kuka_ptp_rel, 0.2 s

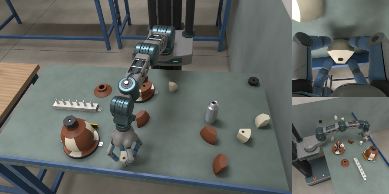R joints -11 20 66 36 1 64 -45, 824 -71 905, 25 -5 -97, 80 57 18, 59, tips 0 -39 157, 39 0 157, 0 39 157, -39 0 157. Torso joints 592. Base. Camera 1253 166 1785, -65 -17 -74, -16 98 -9

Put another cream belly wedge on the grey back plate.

GRIP(53.7)
SET_thumb({thumb_x 0.0, thumb_y 4.0, thumb_z 0.0})
SET_index({index_x -4.7, index_y 0.0, index_z 0.1})
SET_middle({middle_x 0.0, middle_y -5.3, middle_z 0.1})
SET_ring({ring_x 4.1, ring_y 0.0, ring_z 0.1})
